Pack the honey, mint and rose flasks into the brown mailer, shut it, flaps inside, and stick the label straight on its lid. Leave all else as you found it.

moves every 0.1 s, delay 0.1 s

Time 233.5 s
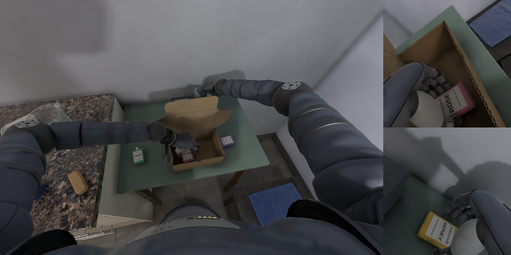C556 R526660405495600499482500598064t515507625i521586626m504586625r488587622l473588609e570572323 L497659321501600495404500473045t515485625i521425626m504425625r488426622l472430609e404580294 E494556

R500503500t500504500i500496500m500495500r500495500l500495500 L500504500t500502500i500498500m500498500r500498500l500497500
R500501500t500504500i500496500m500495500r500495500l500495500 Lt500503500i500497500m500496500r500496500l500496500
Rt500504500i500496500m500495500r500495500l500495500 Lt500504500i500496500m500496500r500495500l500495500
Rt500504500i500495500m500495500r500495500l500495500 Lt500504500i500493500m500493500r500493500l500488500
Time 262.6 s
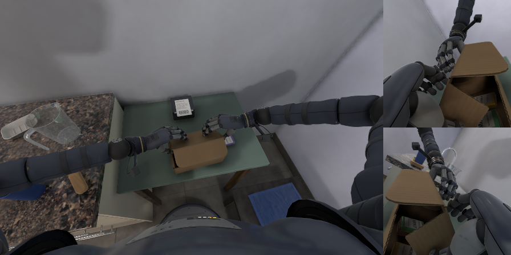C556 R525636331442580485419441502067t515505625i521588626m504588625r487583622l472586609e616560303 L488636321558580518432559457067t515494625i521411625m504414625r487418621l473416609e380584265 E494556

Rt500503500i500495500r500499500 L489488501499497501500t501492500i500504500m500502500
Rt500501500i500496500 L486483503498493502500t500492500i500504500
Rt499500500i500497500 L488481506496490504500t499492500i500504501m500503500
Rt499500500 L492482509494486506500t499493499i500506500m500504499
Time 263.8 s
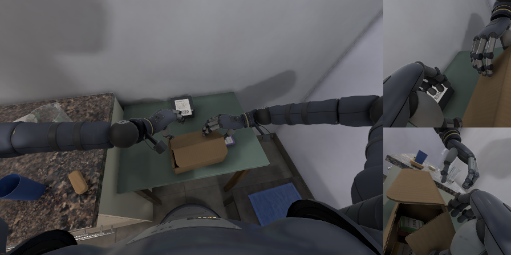C556 R525636331442580485419441502070t515503624i521589625m504588625r487582622l472584609e616560303 L489618330526595519453530417054t515488625i521419626m504418625r487418621l473416609e386565285 E494556

Rt500501500 L523494494492485509500
L524496490492486510500
L524499485493486510500
L523503480492486510500
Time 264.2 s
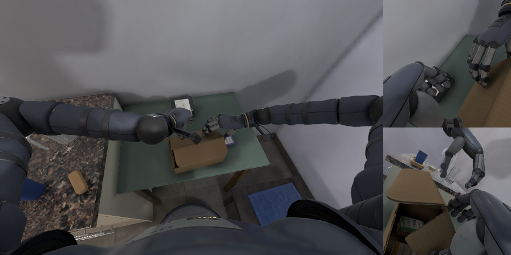C556 R525636331442580485419441502070t515503624i521589625m504588625r487582622l472584609e616560303 L498616327510599511470514406054t515488625i521419626m504418625r487418621l473416609e405564301 E494556

L521508475493487509500e553505519
L518512473494488508500
L512516478497492505500
R499500500 L507518484500496502500
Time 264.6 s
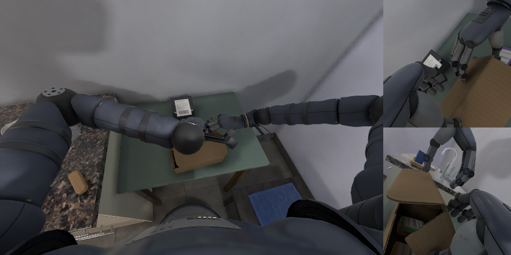C556 R525636331442580485419441502071t515502624i521589625m504588625r487582622l472584609e616560303 L507619317495600501489501401054t515488625i521419626m504418625r487418621l473416609e427567310 E494556

R501497501 L502516491501498500500
R505494504t500503500 L500512495502499499500
R507487512501497498500t501509501i500496501m500498500e501493500 L500507498501500499500
R507483520501495495500i500496500e495488507 Li501501500
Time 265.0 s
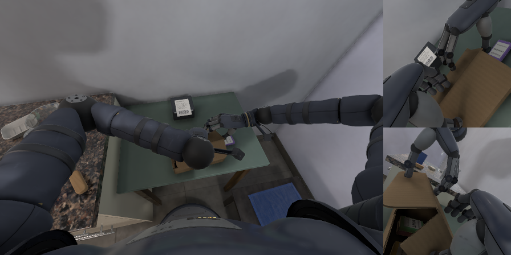C556 R526635332442580485419441502069t515502624i521586625m504588625r487582622l472584609e616559303 L509625312494600502493502400054t515488625i521418626m504418625r487418621l473416609e433572309 E494556

R496487529501493491500t500508500i500495500m500497500r500498500l500499500e481485519
R482494535502491487500t500507500i500495500m500496500r500497500l500497500e465487531 L499501500
R467503532502491486500t499502499i500495500m500495500r500495500l500496500e454493535
R456511525502492486500t500504500i500496500m500495500e449498532
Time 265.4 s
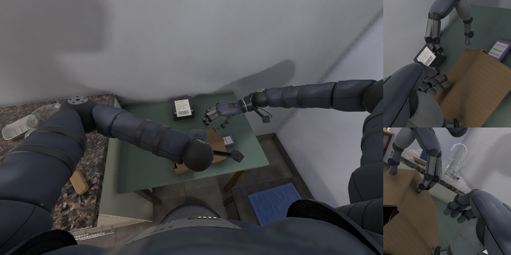C556 R524630343454587482413452491054t515513625i521580625m504584625r488581622l472582609e608554311 L509627312494600503493502400054t515488625i521418626m504418625r487418621l473416609e432573309 E494556

R450516514502494487500m500495500l500498500 Li500501499
R449519505503495488500i500498500m500499500
R464514499502497492500t500513498i500493499m500497499 Li500502500
R486507498t500503499i500498500m500499500
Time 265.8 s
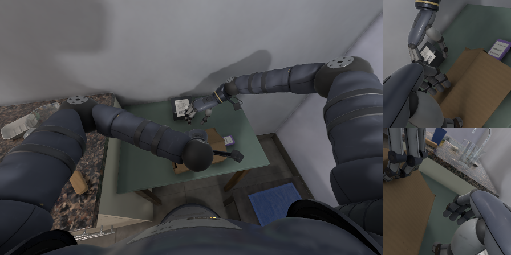C556 R505637350474595480406471481046t516516625i521576625m504579625r488577622l472579609e585554323 L509626312495600502493502400054t515488625i522418625m504418625r487418621l473416609e433573309 E494556

Rt500498500i500502500m500498500 Li499502500
R502500500501500500500 Li499502500
hold
hold
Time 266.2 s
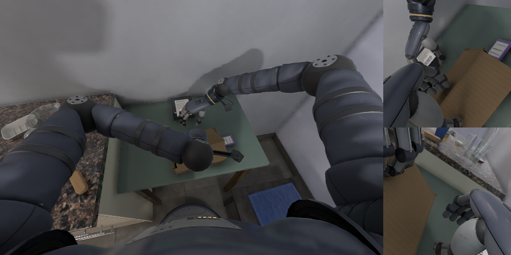C556 R501639350478596481406474480042t515519624i521576625m504577625r488577622l472579609e580554324 L509626312494600502493502400054t515488625i521419625m504418625r487418621l473416609e432573309 E494556

R491505498500499498500 L499500500
R484510496501499496500 L499500500
R481512495501499495500
R481513495501499496500
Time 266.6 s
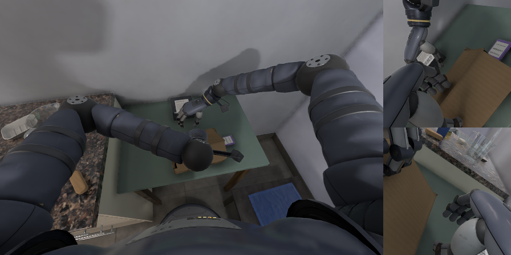C556 R498641349481596481405477478043t515518624i521576625m504577625r488577622l472579609e577554325 L509626312495600502493502400054t515488625i521419625m504418625r487418621l473416609e432573309 E494556

R485519492501499497500 L499500500
R492524491501499497500
R497520494
R500512497
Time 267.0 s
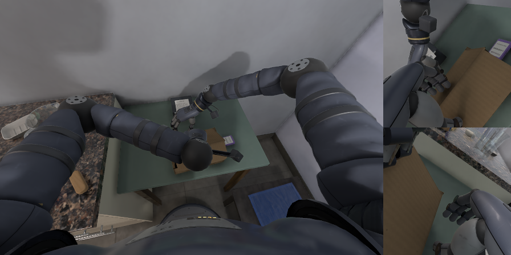C556 R492649346487598482404483477043t515518624i521576625m504577625r488577622l472579609e569558326 L509626312495600502493502400054t515488625i521419625m504418625r487418621l473416609e432573309 E494556

R501505499 Li501501500
hold
Li501500500
hold
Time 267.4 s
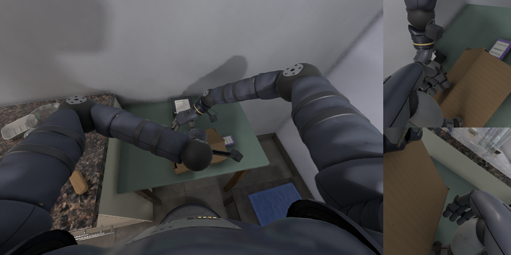C556 R492652345487598483404483476043t515518624i521576625m504577625r488577622l472579609e569560326 L509626312495600502493502400054t515488625i521419625m504418625r487418621l473416609e432573309 E494556

L500501500501500499500
R500500499 L500501500503501498500i500500501
R500500498 L498502499505503497500
R500499497 L497503499509506495500
R501499496 L496503499513508494500
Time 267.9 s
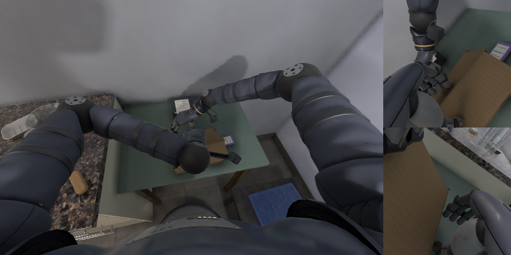C556 R492652345487598483404483476043t515518624i521576625m504577625r488577622l472579609e569560326 L508627312497600507491507401054t515488625i522419626m504418625r487418621l473416609e430573309 E494556

R501500497 L495504499514510494500i499500499
R501501498 L495505501513511494500
L495505502513512495500e483495497
L495504502513513497500e485492498
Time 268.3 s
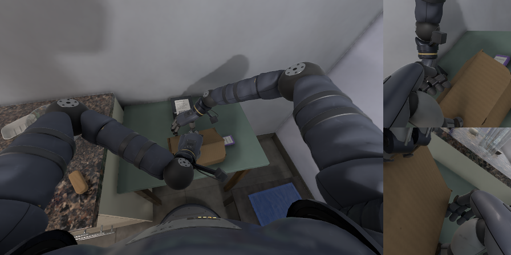C556 R492652344487598483404483476043t515518624i521576625m504577625r488577622l472579609e570560326 L507628313509596526479527406054t516488625i521419625m504418625r487418621l473416609e424573307 E494556

L495504502513514498500e485494496
L495505502513514499500
Ri501500500 L495506502512513500500t497499499e483501493
L496506503511513501500e480505490
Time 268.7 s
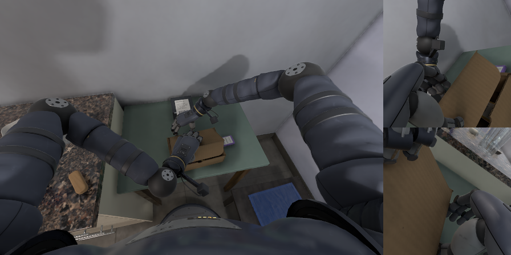C556 R492652344487598483404483477043t515518624i520577625m504577625r488577622l472579609e570560326 L506629314519589541462545419055t517488625i521419625m504418625r487418621l473416609e417571306 E494556

L496505503510511502500t496500499e479509488
L496504502507508502500t495500500i501500500e482508489
L498502502504504501500e489505493
Lt494500500i501502500
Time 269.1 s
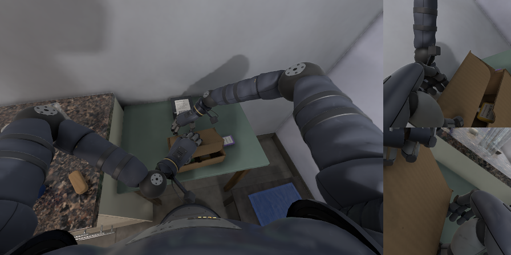C556 R492652344487598483404483477044t515518624i521576625m504577625r488577622l472579609e570560326 L505631314525583549449554434055t517487624i521417625m504418625r487418621l473416609e410574301 E494556

R500500499i501499501 Lt494500500
hold
Lt494500500i500503500
L499502501
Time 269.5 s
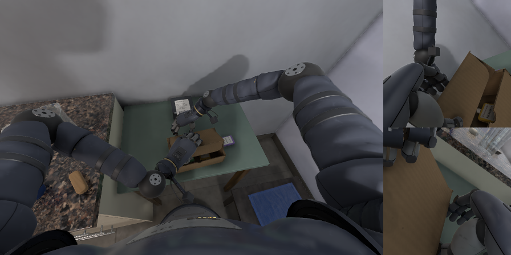C556 R492653344487598483404483477044t515518624i521576626m504577625r488577622l472579609e570560326 L505631314525583550448555435055t516488624i521418625m504418625r487418621l473416609e409575300 E494556

L500503500501500500500t494500500i500503501e498506497
Ri501500499 L500506499501500499500e496511494
L501509497501499498500e497518491
L501511495501498498500e500521490
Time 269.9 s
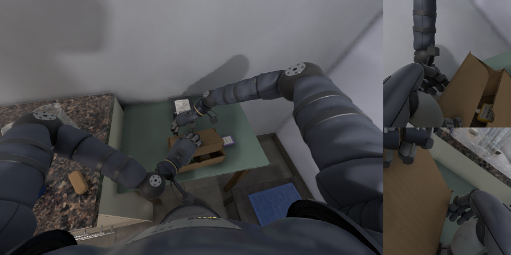C556 R492652344487598483404483477043t515518624i521576626m504577625r488577622l472579609e570560326 L505632314526582551449556435055t514488624i521418626m504418625r487418621l473416609e408577299 E494556

L502512494499497499500
L502512494496496500500
L502511495492494501500t497498500i501503499
L503510496488493502500t498497500
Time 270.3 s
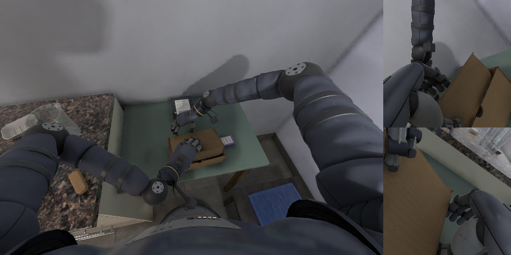C556 R492652344487598483404483477043t515518624i521576625m504577625r488577622l472579609e570560326 L506636311526582550453556432056t513490625i521418626m504418625r487418621l473416609e409585296 E494556

L503508497486492502500
L503507496484491502500t501498500i500503500e510504503
L503507496484491502500t503500500e511502504
Ri500499501 L504508497486492502500i499503500e510504503
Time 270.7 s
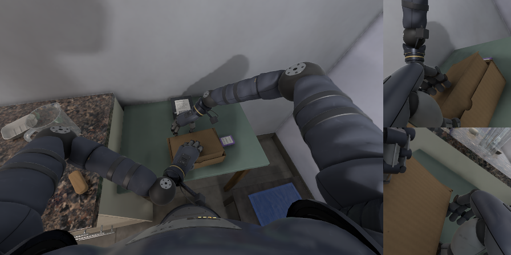C556 R492652344487598483404483477044t515518624i521577625m504577625r488577622l472579609e570560326 L507640309519592535461540417053t512487625i522419625m504418625r487418621l473416609e413588296 E494556

L503510497490494501500t502501500e508506500
L502512497493496501500i499502500e505506499
L501510498i499500500e503504499
L500507499i500498500
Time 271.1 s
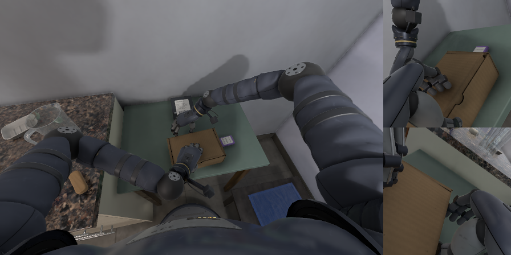C556 R492652343487598483404483476043t515518624i521576626m504577625r488577622l472579609e570560326 L508644307515597522469525408054t514488625i521421625m504417625r487418621l473416609e416590297 E494556

Ri500499499 L500504499m500503500
Li500498500
Li500499500
Ri500501500 Lm500504500
R500498501 L500499500
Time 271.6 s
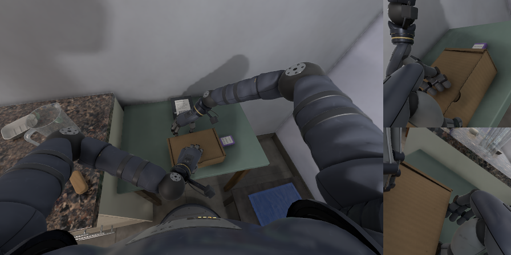C556 R492652344487598483404483476043t515518624i521575625m504577625r488577622l472579609e570560326 L508646307514597521469525408055t515488625i521419625m504417625r487418621l473416609e417590296 E494556

R499491504 L500492501500501499500m500505500
R498483507500501500500t500504500i500496500m500496500r500495500l500497500 L500484503500502498500t500505500i500495500m500499501r500496500l500496500
R497478509501505501500t500505500i500495500r500494500l500496500 L498477508500505495500t500513500i500487500m500486500r500488500l500491498
R498478509502509502500m500496500l500496500 L495475513501509492500t501518500i500480500m500479500r500484500l500486495e473474500
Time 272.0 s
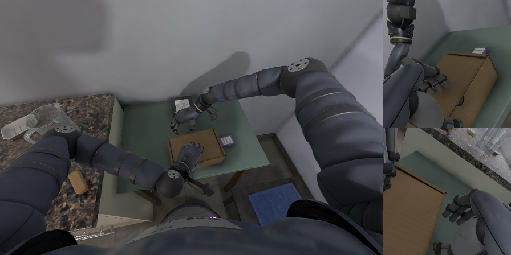C556 R492647346486598483404483478039t515520624i521574625m504574625r488574622l472577609e570557326 L508642308517596520468525409059t514491625i521416625m504418626r487415621l473413609e415589297 E494556

R499484507503513503500i500499500m500499500l500497500 L489479516502513491500t501519498i500484499m500478499r500483500l500488495e461469494
R499492504504516504500t500510498i500495499m500498499l500498500 L481486517502515490500i500492499l500491496e453469483
R499495502505517504500t500503499i500499500m500499500 L470492514502516491500i500495499r500494500l499495497
R499496501505518504500t500508499i500496500m500497500 L460496510502517493500r500497500l499497498
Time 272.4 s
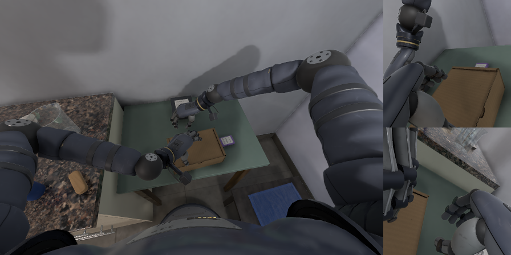C556 R491642349479597492402479497028t515527624i521569625m504571624r488571622l473573609e577552325 L502634314534592518454533417096t515511623i521397625m504394625r487396622l473398603e399577293 E494556

R499497501505518505500t500495501i500502501m500499501 L452502504502518496500r500498500
R500498501505517505500 L448507499502518498500
R501499502505517505500 L448510494501517500500
R500500503505517505500 L449511491501516502500
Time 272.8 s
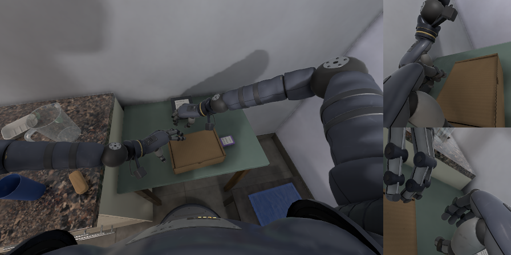C556 R491640350472596506407471521031t515524624i521570626m504570625r488571622l473573609e586554322 L481635315542590511436538433096t515512623i521394624m504393625r487393622l473399604e379567275 E494556

R500501504505517505500 L450511488502516504500
R501501504505517505500 L450511486503517505500
R501502505506517505500 L452511485503517507500e489488475
R502502506506518505500 L455510484503516508500
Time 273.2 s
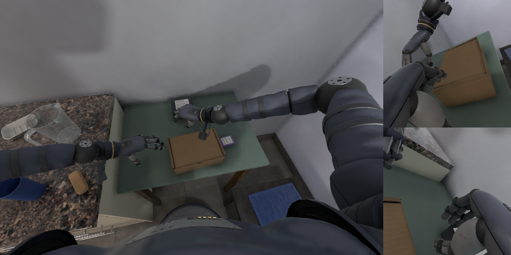C556 R490641352468593521417462542032t515523624i521570626m504570625r488571622l473573609e593564318 L458640310538593505419535453096t515512623i521394624m504393625r487393622l473399604e370560259 E494556

R503503506506518505500 L460508486502515508500
R503504507506517505500 L467506489502513507500
R503505508506517506500e498528489 L479504493502509505500
R504505509506517506500 L490502497501504503500
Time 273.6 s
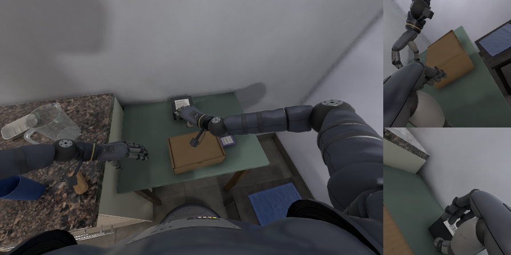C556 R492642356469588537434452558032t515523624i521571626m504570625r488571622l473573609e596578313 L442643304528596502408528472096t515512623i521394624m504393625r487393622l473399604e367556250 E494556

R504506508506517505500
R503506508507517505500 L500500500
R502506507507516505500
R501506506507516505500 L501500500500501500500
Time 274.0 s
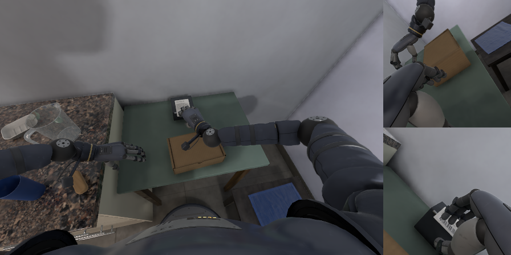C556 R493644360474581552455442568032t515523624i521571626m504570625r488571622l473573609e593589308 L440643303526596502407526474096t515512623i521394624m504393625r487393622l472399604e366555249 E494556

R500505505507517506500e481522493
R500505504506517506500 L500500500
R500504503506515505500
R499504502505512504500
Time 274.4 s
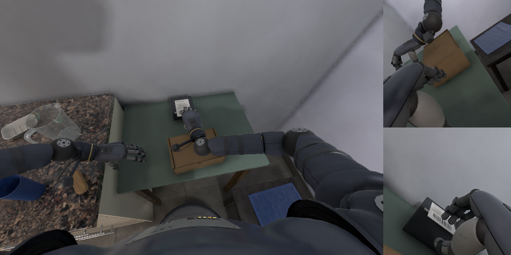C556 R494646363482574565478432570032t515523624i521571626m504570625r488571622l473573609e585600304 L440643303526596502407526475096t515512623i521394624m504393625r487393622l472399604e366556250 E494556

R499502500503507502500
R500500500
hold
hold
hold
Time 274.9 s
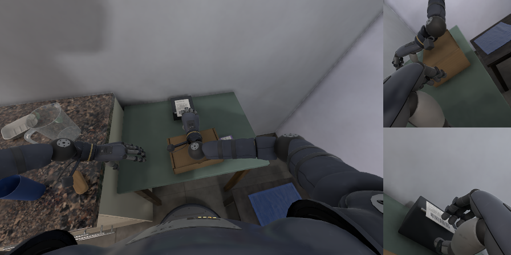C556 R494647363486571569486429569032t515523624i521571626m504570625r488571622l473573609e580604302 L440643303526596502407526474096t515512623i521394624m504393625r487393622l472399604e366556250 E494556

hold
Lt510493502i501495498m500498500
Lt541469500i502488495m500488498r500494498l499496498
Lt558439484i504473484m500475494r499488496l496492495
Lt544417464i505467475m500463483r497473485l492486490
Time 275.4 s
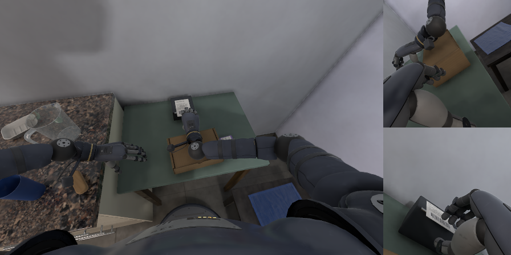C556 R494647363486571569486429569032t515523624i521571626m504570625r488571622l473573609e580604302 L440643303526596502407526474094t545494625i522386621m504385624r487390620l472396603e366556250 E494556

Lt501416453i503478482m501469481r496471480l490484485
hold
Lt481474484i501497496m500492492r498491492l496494493
Lt493492494i501497496r499496497
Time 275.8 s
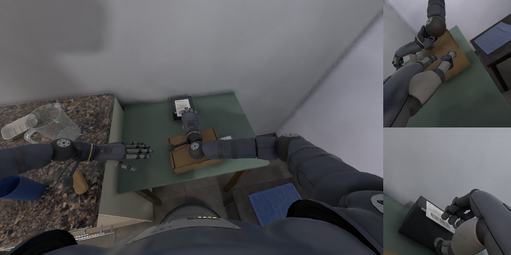C556 R494647363486571569486429569032t515523624i521571626m504570625r488571622l473573609e580604302 L440643303526596502407526474033t563402577i526359600m505349605r483359601l462381590e366556250 E494556

Lt494496499r499497498l498497496
R500500503 Lr500498498
R499500508 Lt497499500
R498500514
